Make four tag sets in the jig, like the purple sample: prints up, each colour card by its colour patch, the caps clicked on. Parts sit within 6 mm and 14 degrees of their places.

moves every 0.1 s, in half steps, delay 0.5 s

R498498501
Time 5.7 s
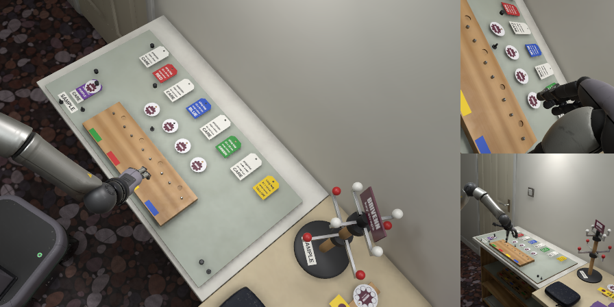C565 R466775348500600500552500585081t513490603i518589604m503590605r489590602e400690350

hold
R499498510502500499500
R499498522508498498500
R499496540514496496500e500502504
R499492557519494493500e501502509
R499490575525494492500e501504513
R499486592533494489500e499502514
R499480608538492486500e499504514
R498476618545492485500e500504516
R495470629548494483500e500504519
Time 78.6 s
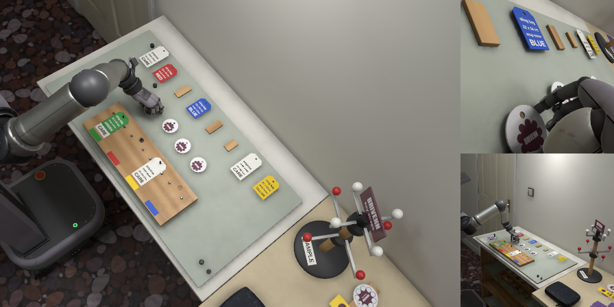C565 R473824439502600499591498458035t512506604i512571605m505537561r492534555e443728395

R456430477
R432438464
R411456453
R402474449
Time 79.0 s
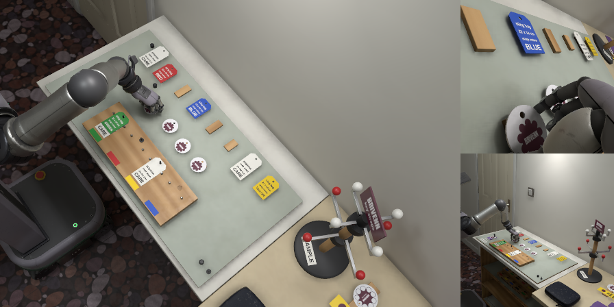C565 R473821439502600499591498458034t512507604i512570605m505537560r492534553e442726394

R402488449
R414496454
R428498462
R449500473
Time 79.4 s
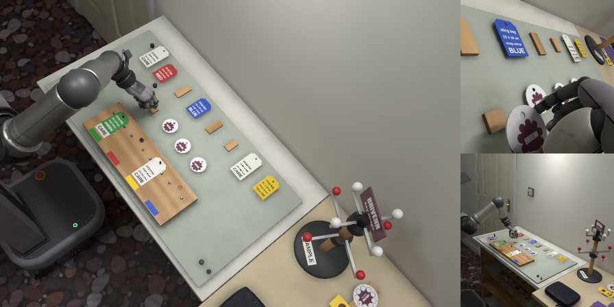C565 R468811436502600500591498458034t512507604i512570605m505537560r492534553e438719389

hold
hold
hold
hold
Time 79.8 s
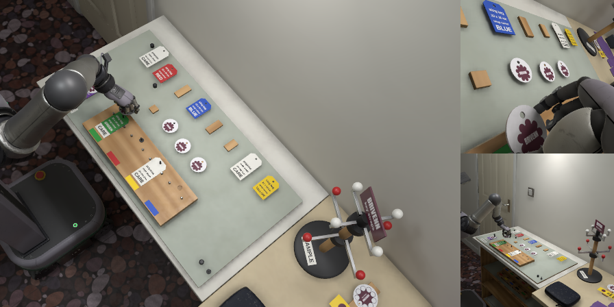C565 R453808428503600500591497458034t512507604i512570605m505537560r492534553e433713383

R498516504
R496534505497500499500
R496546505
R496546505498498497500
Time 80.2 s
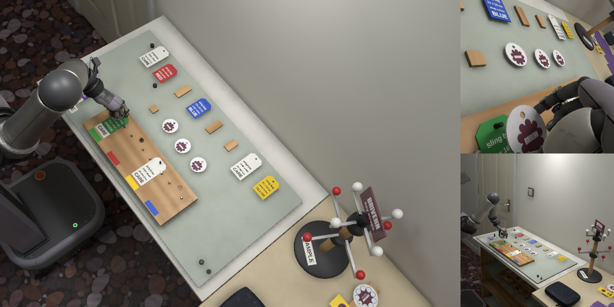C565 R447808425503600500591497458034t512507604i512570605m505537560r492534553e432711382

R500536500
R503526493
R503518493
R501516497
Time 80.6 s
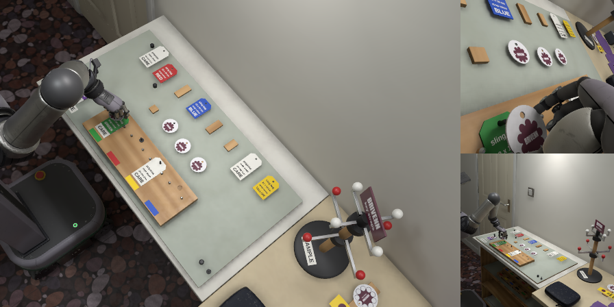C565 R446811425503600499591497458034t512507604i512570605m505537560r492534553e432712384

hold
hold
hold
hold
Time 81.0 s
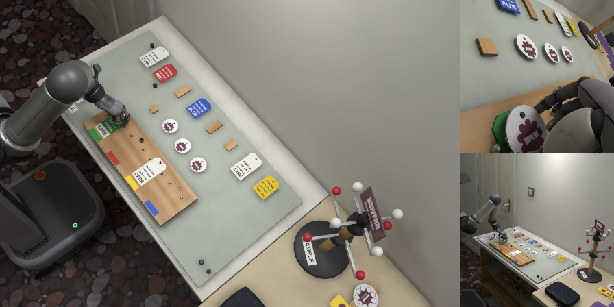C565 R447816425504600498591496458034t512507604i512570605m505537560r492534553e434715390

Rt500502500i500498500
R498498501t500501500i500499500
R498496501t500499500i500501500
R498494501t500498500i500502500
R498490501t500496500i500504500
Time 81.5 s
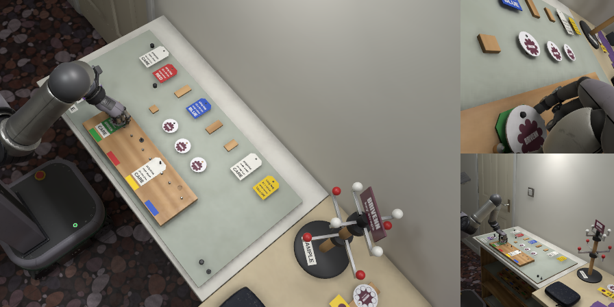C565 R447818425504600498591496459034t512507604i512570605m505537560r492534553e434716391

R498484501t500495500i500505500
R498476501t500497500m500500501r500500501
R499468503500502500500m500500502r500500502
R500464512500514500500
R503464524501526502500
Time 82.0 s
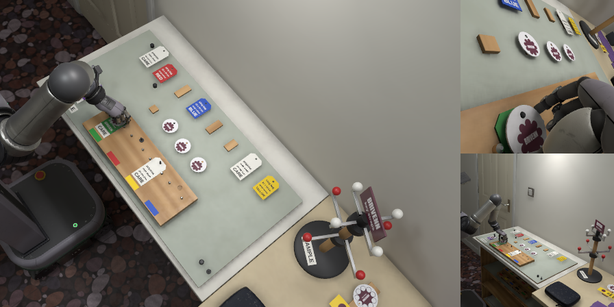C565 R447818425504600498591496459036t512506604i512572605m505537560r492534553e434716391

R506470541502538503500
R506480552502542503500
R505490560502544503500
R504496561502544503500
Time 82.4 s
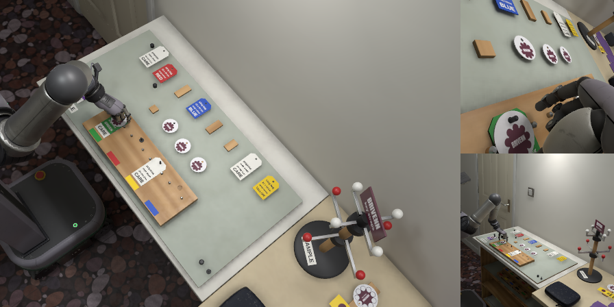C565 R447814425504600498591496458042t512502604i512576605m505537561r492534554e434714388

R504498558504542502500
R503500552504538502500
R501500537503526501500
R501500521
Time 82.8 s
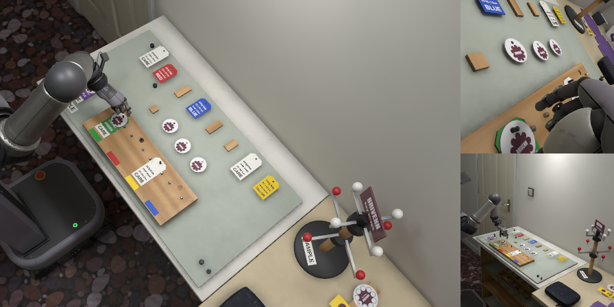C565 R448810431502600499581497441042t512502604i512576605m505537562r492534555e433714390

hold
hold
R498498501500500500500
hold
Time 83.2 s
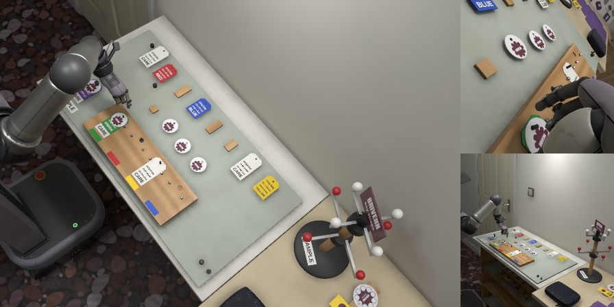C565 R449810439500600500566500425042t512502604i512576605m505537562r492534555e433718398

hold
B500508500
B500521500
B500537500
B500549500
B500558500
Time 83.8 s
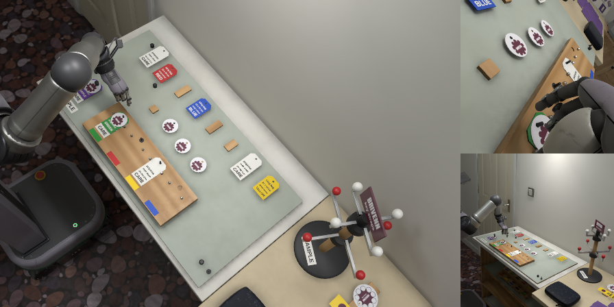C565 R449810441500600500563500422042t512502604i512576605m505537562r492534555e433720401

B500561499
B500559499
B500551500
B500541500
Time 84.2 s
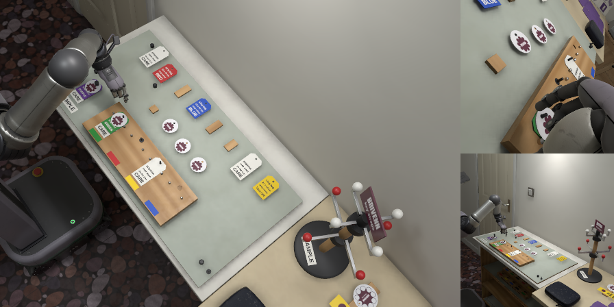C565 R445810447500600500563500422042t512502604i512576605m505537562r492534555e428720407

B500527500
hold
hold
hold
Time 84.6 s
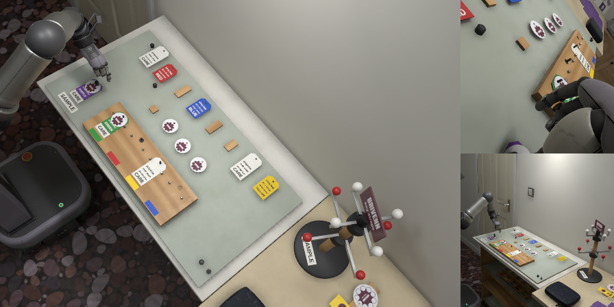C565 R429810466500600500563500422042t512502604i512576605m505537562r492534555e413720426

hold
hold
hold
hold
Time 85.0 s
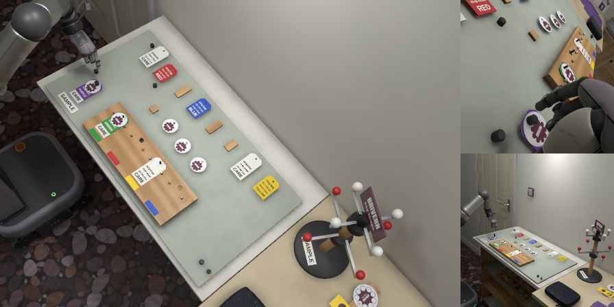C565 R420810477501600500563499422042t512502604i512576605m505537562r492534555e405720435

hold
R498522501t500505500i500495500
R498544501t500513500i500487500
R498564501
